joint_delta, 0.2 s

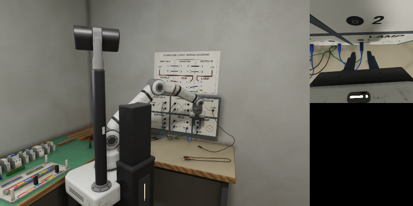R joints 111 42 70 23 51 -53, -140 -698 167, 16 -40 -90, -94 -34 -2, 32. Torso joints 480. Base. Camera -730 605 556, 61 -78 -16, -79 -62 2

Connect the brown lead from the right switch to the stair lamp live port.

R529485519511540357500 B500500500
